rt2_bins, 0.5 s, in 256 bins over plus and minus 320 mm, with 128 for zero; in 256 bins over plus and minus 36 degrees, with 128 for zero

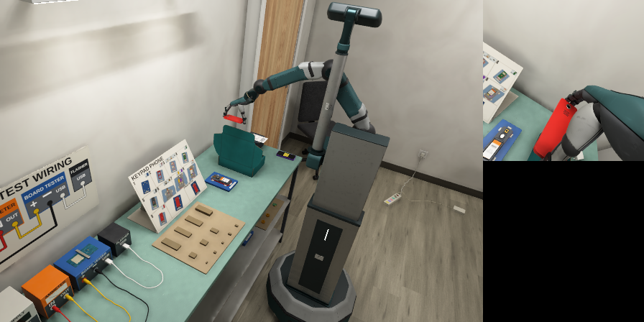R -30 652 362, -15 0 -99, 9 100 -1, 96, tips 15 -17 120, 22 112 121, 4 111 123. Base. Camera -1476 -71 1150, 76 35 -55, 46 -88 9

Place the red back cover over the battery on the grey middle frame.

0 128 128 128 128 128 128 0 128 128 128 128 128 128 128 128 128 152 128 128
